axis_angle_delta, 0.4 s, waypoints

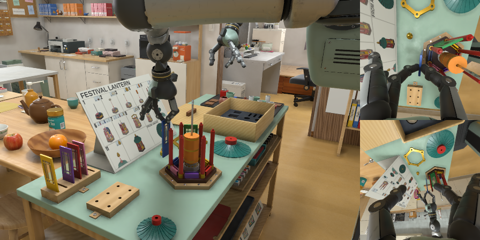R 503 -395 1127, 11 48 -87, -97 24 1, 59, tips 0 -39 145, 23 102 130, 0 37 146, -23 102 129. L 547 -10 987, 4 -20 -98, -100 3 -5, 0, tips 0 9 144, 23 -87 141, 0 -7 146, -23 -79 145. Base. Camera 78 792 1310, 43 -84 -33, -89 -46 1

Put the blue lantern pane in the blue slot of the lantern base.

right thumb: 0.0 0.0 0.0; index: 0.0 0.0 0.0; middle: 0.0 0.0 0.0; ring: 0.0 0.0 0.1
left position: -0.4 0.0 0.0; rotation: 0.59 0.77 -0.24 0.2; thumb: 0.0 -1.8 -0.9; index: 0.0 -0.2 -0.1; middle: 0.0 2.7 -1.6; ring: 0.0 0.0 0.0
base: 0.0 0.0 0.0
